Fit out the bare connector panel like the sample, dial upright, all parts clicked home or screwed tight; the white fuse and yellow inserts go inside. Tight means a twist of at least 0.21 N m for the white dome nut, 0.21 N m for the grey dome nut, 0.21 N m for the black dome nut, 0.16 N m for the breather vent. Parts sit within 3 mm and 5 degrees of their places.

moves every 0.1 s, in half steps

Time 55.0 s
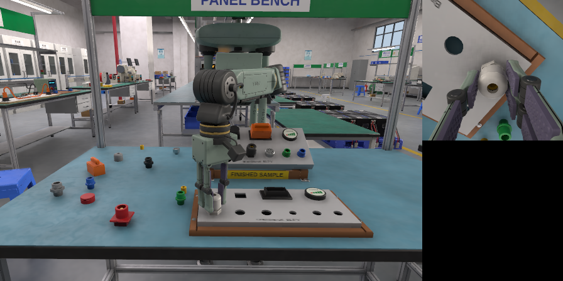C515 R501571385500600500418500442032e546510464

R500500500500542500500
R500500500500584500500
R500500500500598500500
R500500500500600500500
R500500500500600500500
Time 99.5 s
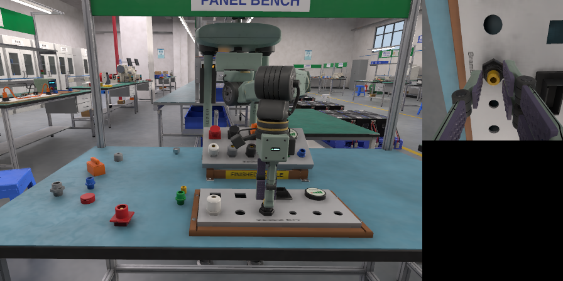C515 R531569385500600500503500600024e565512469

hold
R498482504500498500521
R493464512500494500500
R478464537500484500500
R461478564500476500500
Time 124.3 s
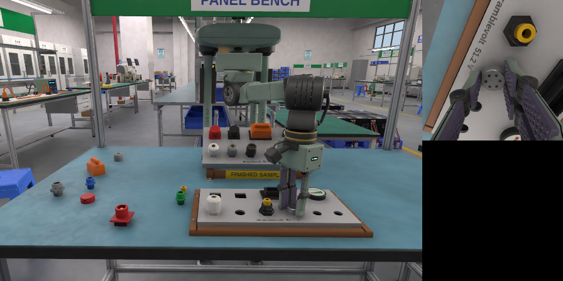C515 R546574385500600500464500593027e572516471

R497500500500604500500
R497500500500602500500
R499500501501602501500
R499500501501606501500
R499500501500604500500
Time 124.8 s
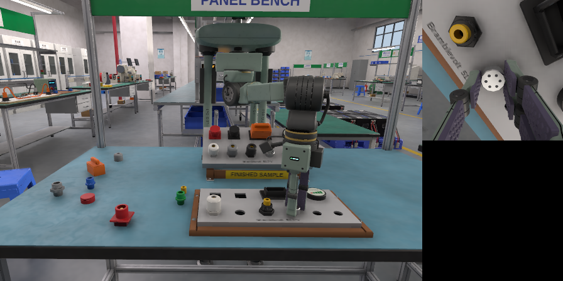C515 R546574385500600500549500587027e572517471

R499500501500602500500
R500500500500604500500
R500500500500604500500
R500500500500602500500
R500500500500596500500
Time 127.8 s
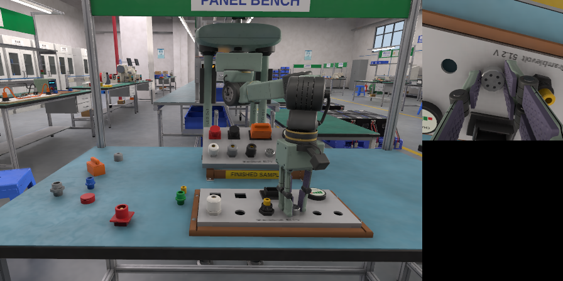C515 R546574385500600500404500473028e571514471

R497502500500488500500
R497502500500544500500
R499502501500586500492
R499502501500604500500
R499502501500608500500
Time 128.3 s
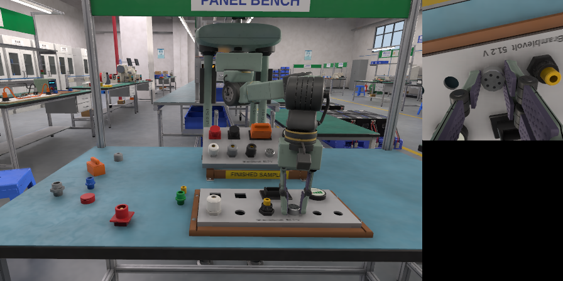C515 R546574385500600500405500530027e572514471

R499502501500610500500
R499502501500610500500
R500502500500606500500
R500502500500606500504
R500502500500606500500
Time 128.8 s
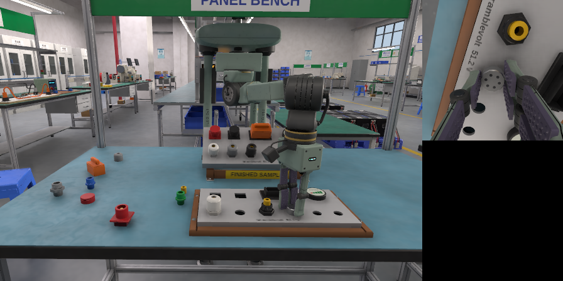C515 R546574385500600500475500597027e572516471

R500502500500608500500
R500502500500606500500
R499502499500608500500
R499502499500606500500
R499502499500600500500
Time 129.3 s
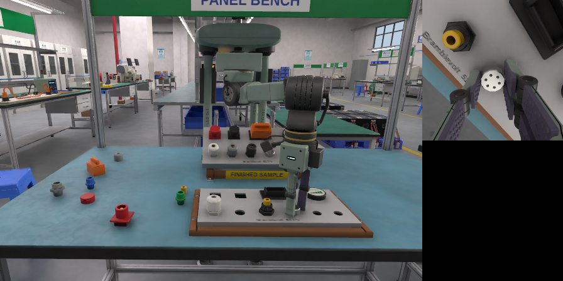C515 R546574385500600500567500574028e572517471

R499502499500562500500
R500502500500524500500
hold
hold
R500502500501546501500
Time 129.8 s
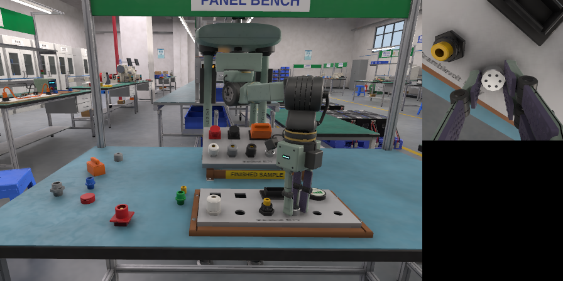C515 R546574385500600500582500558027e572517471

R500502500501584501500
R500502500500562500500
R499500499500526500500
R497500500500506500500
hold
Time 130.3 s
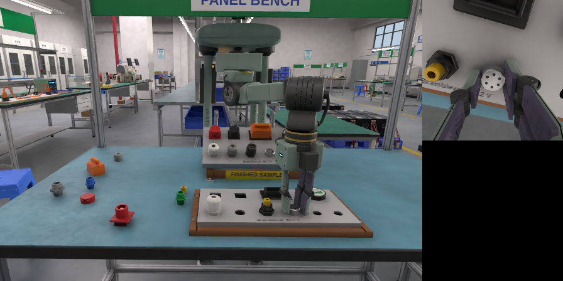C515 R546574385500600500597500525027e572517471

hold
R500500500500546500500
R500500500500582500500
R500500500500562500500
hold
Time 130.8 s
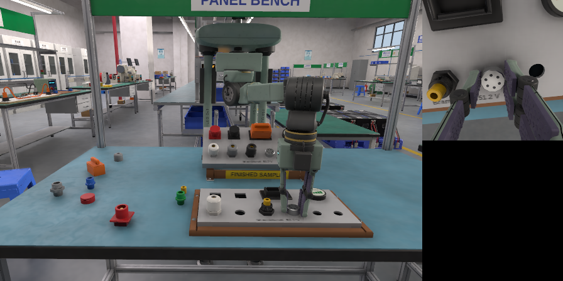C515 R546574385500600500599500485027e572517471

hold
hold
R499500499499502501510
R499500499499502501508
hold
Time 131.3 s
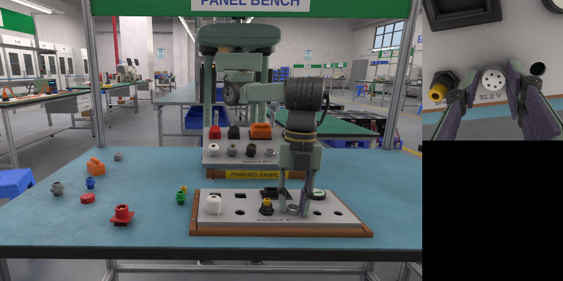C515 R546574385500600500599500484035e572517471

hold
R500500500500478500500
R500500500500438500500
R500500500500412500500
R500500500500404500500
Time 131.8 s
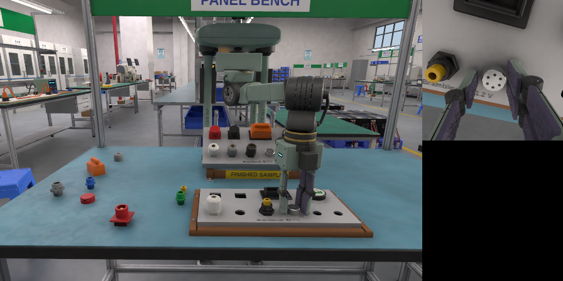C515 R546574385500600500595500532035e572517471

R500500500500402500500
R500500500500404500500
R500500500500404500500
R500500500500402500500
R500500500500402500500
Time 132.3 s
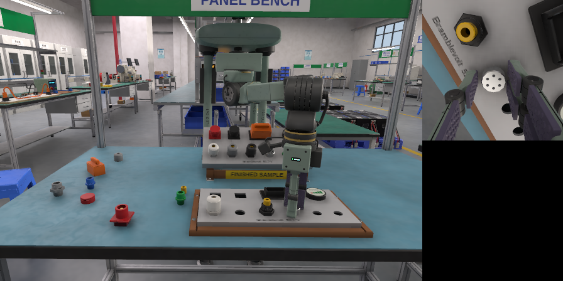C515 R546574385500600500532500595035e572516471

R500498500500404500500
R500498500500402500485
R500500500500402500500
R500502500501426501500
hold
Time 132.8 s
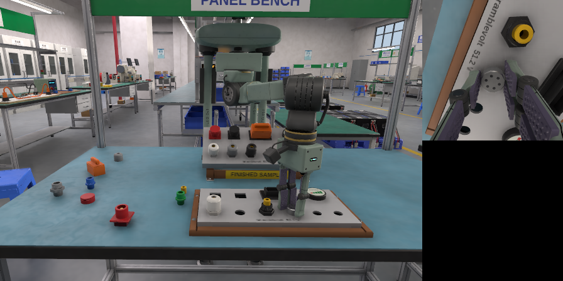C515 R546574385500600500456500590028e571515471

R501500501500518500500
R501500501499568499500
R500502500500576500500
R499502499501542501500
hold
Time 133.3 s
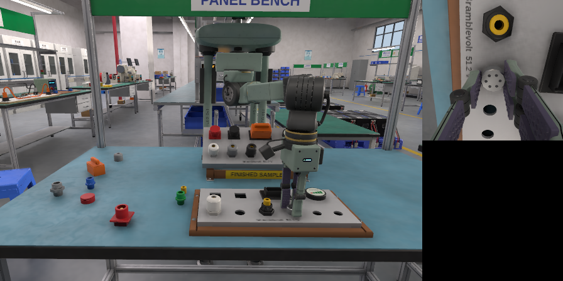C515 R546574385500600501494499600027e572516471

hold
R499500501499502501510
hold
hold
hold
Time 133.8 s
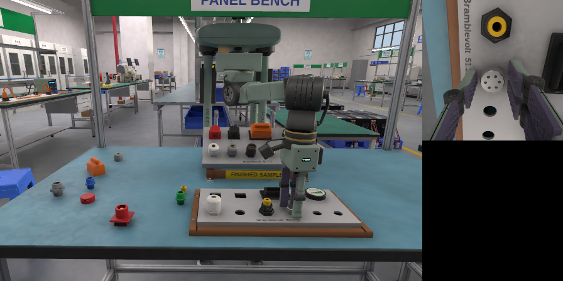C515 R546574385500600500495500600037e572516472

hold
hold
R497474500
R493448504
R468436522
R441446539e510472510
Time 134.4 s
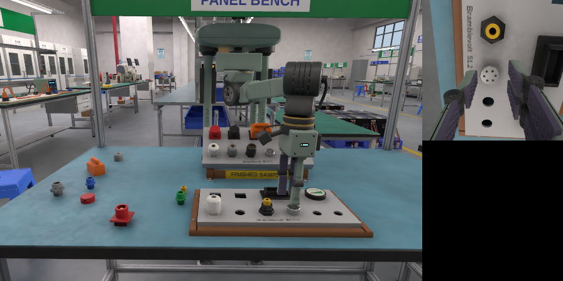C515 R544567386499600500495500600037e572511472

R418462550e508480509
R408478551e499486501
R402490548e486490494
R394498545e475496488
R396506535
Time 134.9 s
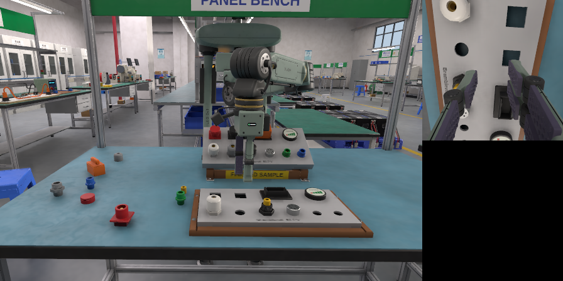C515 R518559400500600499495501600037e571507472

R393510529
R392516525
R395520519
R398526514
R413528507500500500500
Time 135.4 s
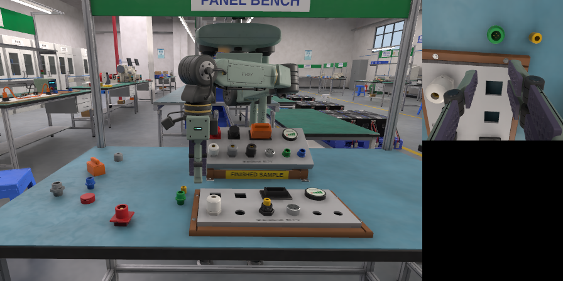C515 R489564405500600500495500600037e556509466

R440526504
R469522502
R486514500
hold
hold
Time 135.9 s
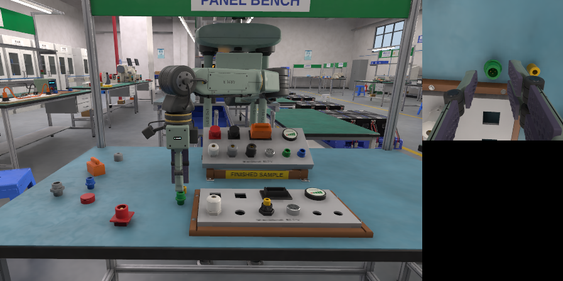C515 R480569406500600500495500600037e549511464

hold
hold
R500516500
R501532501
R503536500
R501528499
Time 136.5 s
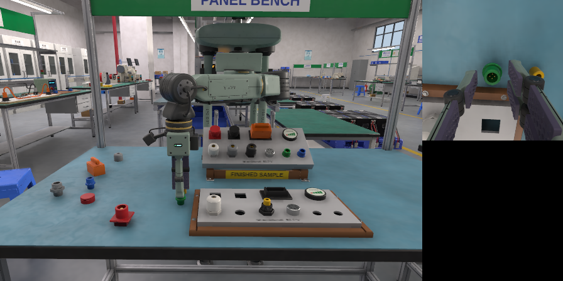C515 R480574406500600500495500600037e550514464

R500514500
hold
R500500500
R500500500500500500463
hold
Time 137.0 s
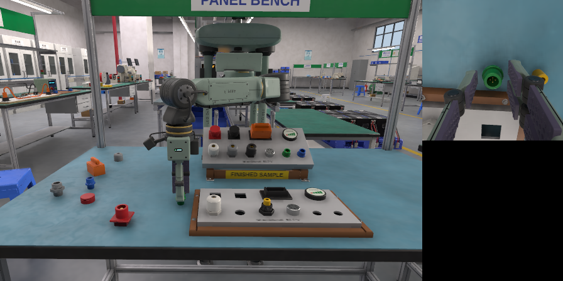C515 R480576406500600500495500600036e550515464

hold
hold
hold
hold
hold
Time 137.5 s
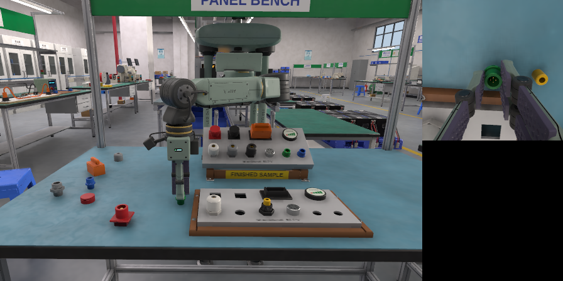C515 R480576406500600500495500600019e550515464

hold
hold
hold
hold
hold
R506474500
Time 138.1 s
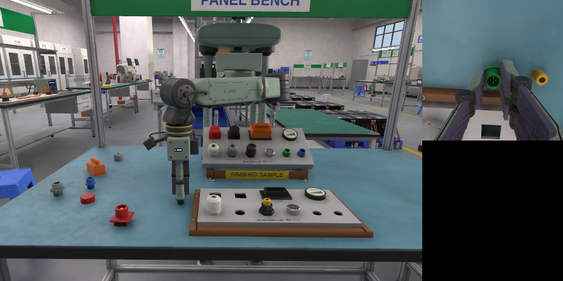C515 R480576406500600500495500600018e550515464

R517450501
R548440499
R579446497
R599456492
R607468488501502499500
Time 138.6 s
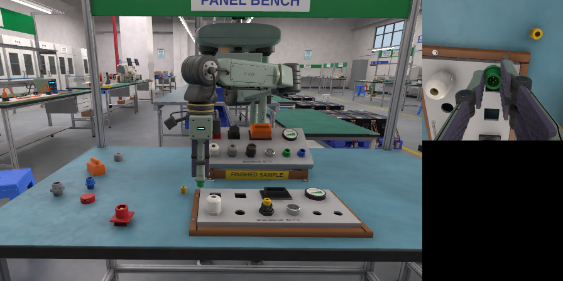C515 R496562405500600499495501600018e561508468

R608478484
R610486479
R608490475500502500500
R609494470
R607498465
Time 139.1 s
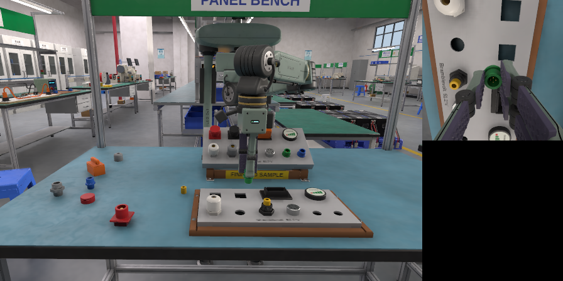C515 R526558399500600500497500600018e575507475

R604504462
R602510459
R599514456499502499500
R591522456
R575530460
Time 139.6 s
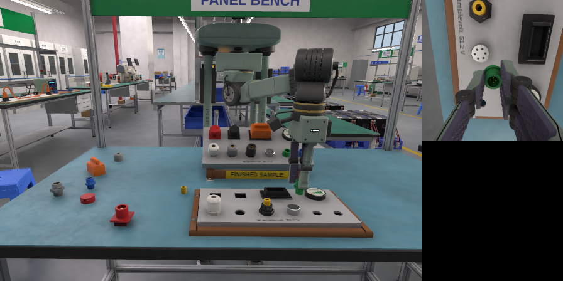C515 R553561389499600500498500600018e577510475

R548530472
R523526484
R509516495
R501506499
hold
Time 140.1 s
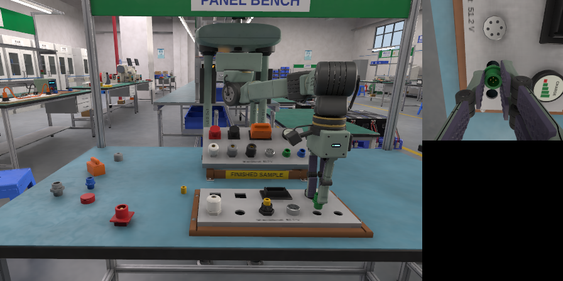C515 R560566385500600500498500600018e575513474

hold
hold
R499510499500504500500
R499520499
R499522499500504500500
R500518500500502500500
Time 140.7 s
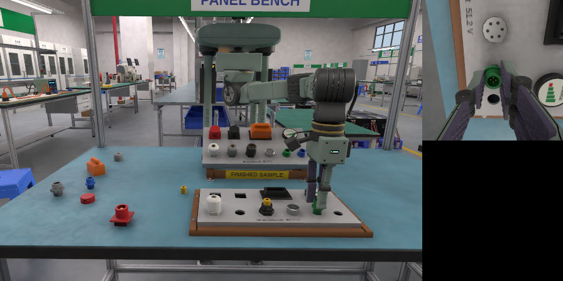C515 R560570384500600500501500600018e575515473

R499518501
R499524501
R500524500
R500520500
R500520500
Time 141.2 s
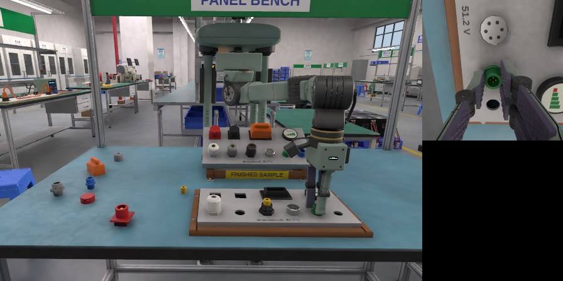C515 R560573385500600499501501600018e576517474

hold
hold
R499510499
R499502499
R499498499
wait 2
R499496499501500501511
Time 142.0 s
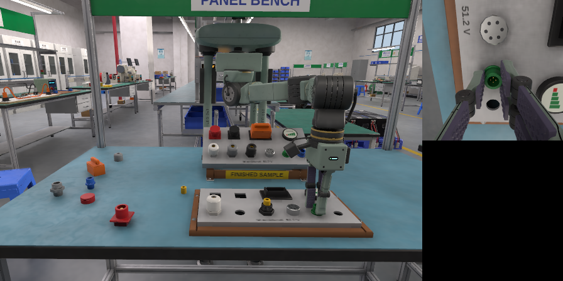C515 R560573385500600500501500600018e576516474

hold
R499498499500500500500
R500500500
hold
hold
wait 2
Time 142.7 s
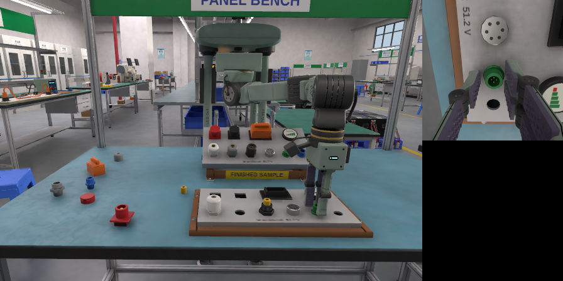C515 R560573384500600500501500600029e576516473

R497478503500500500508
R490458504
R460454513
R427464522
R407474527
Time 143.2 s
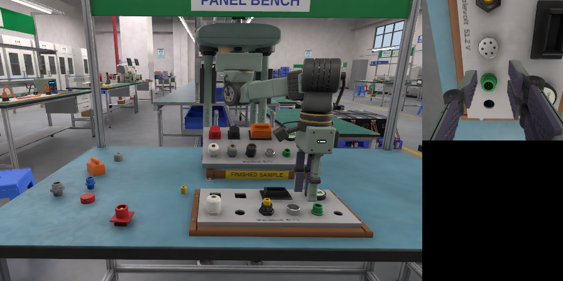C515 R554565386500600500501500600037e575512474

R399480532
R399486532
R396490532
R393492532
R396494532
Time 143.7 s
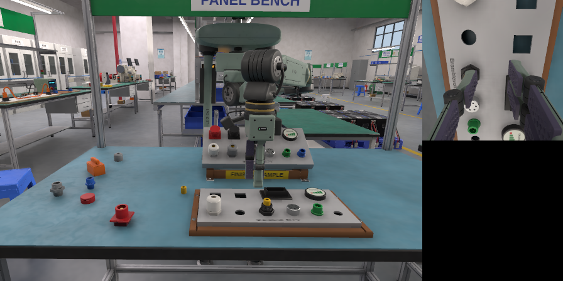C515 R526561395501600500501500600037e571508472

R393494532
R396496532
R394496533
R394498533
R396498532
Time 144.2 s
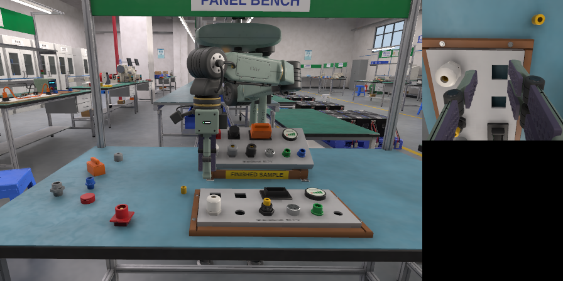C515 R494559404500600500501500600037e558507467

R396500532
R396502532
R393502532
R397502531
R394502533
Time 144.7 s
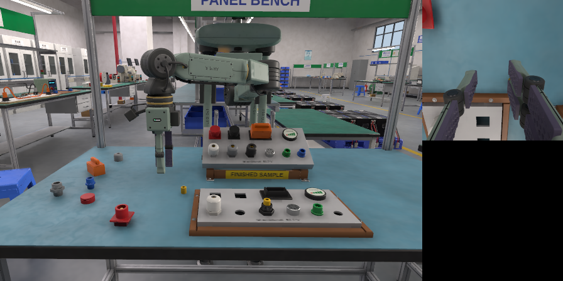C515 R466560412500600500501500600037e540506464

R396506532
R396506532
R396508532
R394510533
R394512533
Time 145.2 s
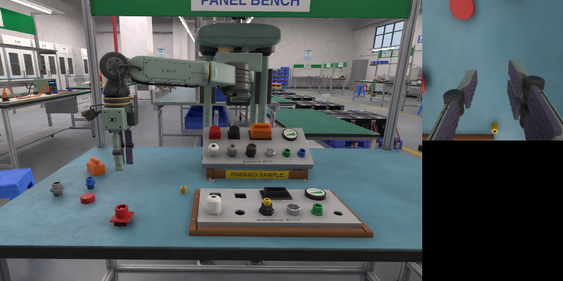C515 R437561421500600500501500600037e516508464

R397514531
R406520528
R417524526
R444526517
R470522509
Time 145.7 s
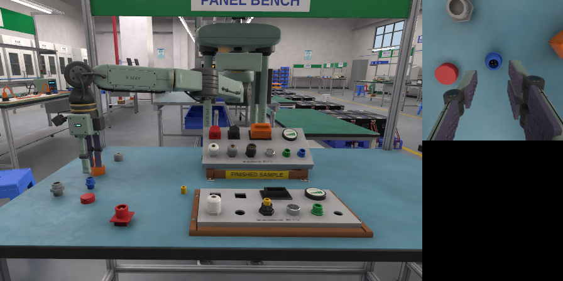C515 R414567428501600500501500600037e493512471

R490512501
hold
hold
hold
R500516500
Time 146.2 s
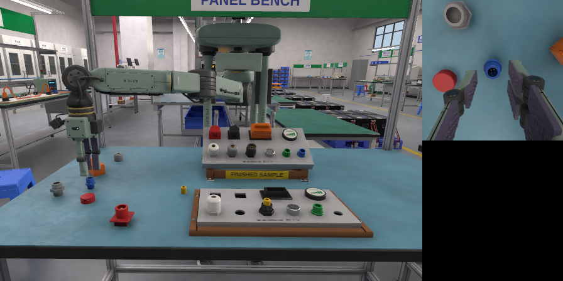C515 R412569428500600500501500600037e492513471

R500532500
R501536499
R501526499
R501514501
hold
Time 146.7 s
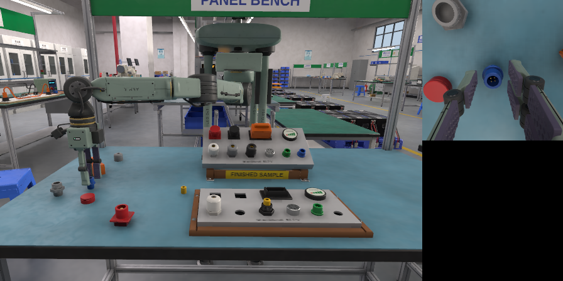C515 R413576428500600500501500600037e493516470

hold
R500500500500500500463
hold
hold
hold
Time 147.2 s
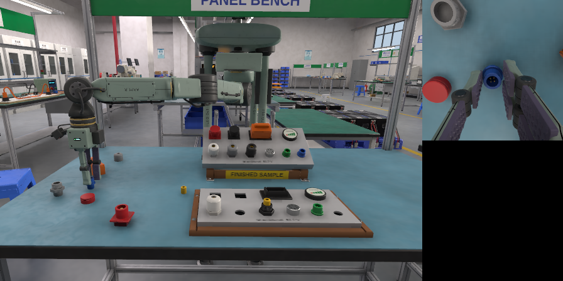C515 R413576428500600500501500600020e493516470

hold
hold
hold
hold
hold
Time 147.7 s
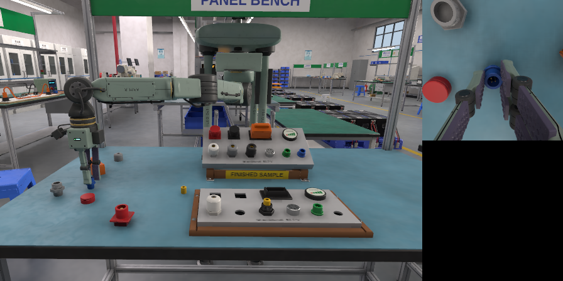C515 R413576429500600500501500600018e493516470

hold
R509482497500498500500
R523466492500496500500
R556464483500494500500
R586472474500492500500
